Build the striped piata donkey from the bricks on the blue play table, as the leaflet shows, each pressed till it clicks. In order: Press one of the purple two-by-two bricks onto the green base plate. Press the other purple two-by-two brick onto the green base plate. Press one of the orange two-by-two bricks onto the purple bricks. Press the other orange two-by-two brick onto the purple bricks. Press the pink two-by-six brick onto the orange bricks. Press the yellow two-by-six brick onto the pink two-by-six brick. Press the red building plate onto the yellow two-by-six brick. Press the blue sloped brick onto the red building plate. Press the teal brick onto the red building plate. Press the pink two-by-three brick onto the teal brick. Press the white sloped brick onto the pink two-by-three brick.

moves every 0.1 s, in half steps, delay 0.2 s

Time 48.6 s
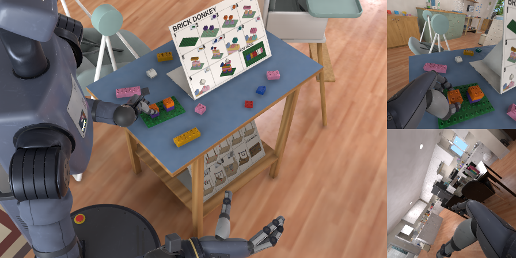C550 R529694359552493585586504449096t515488623i521606624m504606625r487607622l472604602e424753335 L459793520558575532552497414015t517475624i517435625m506455563r490457556l478458551e367748496

hold
hold
Lt503474491i503526490
L500500500t501491498i501509498
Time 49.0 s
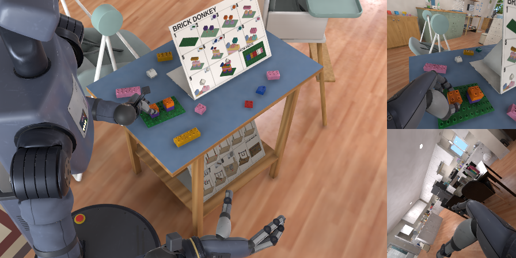C550 R529694359552493585586504449096t515488623i521606624m504606625r487607622l472604602e425753335 L459792520557576532552497415015t516475624i517435625m506455563r490457556l478458551e367748496

Lt500501500i500499500
Lt500502500i500498500
Lt500503500i500497500
Lt500503500i500496500
Lt500508500i500491500m500501505r500502504l500501504
L500498500t499502500i499497500m500502507r500501503l500501503
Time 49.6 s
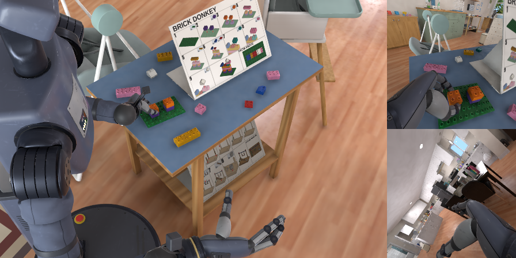C550 R529694359552493585586504449096t515488623i521606624m504606625r487607622l472604602e425753335 L459792520557576532552497415019t516478624i516432626m506455563r490457556l478458551e367748496

L498484500t499508500i499491500m500501508r500502507l501502506
L497468503500502500500t499506500i499492500m500500506r500501504l501501503
L488462524502506500500m500500505r500500504
L476464550503512497500r500500502l500500502
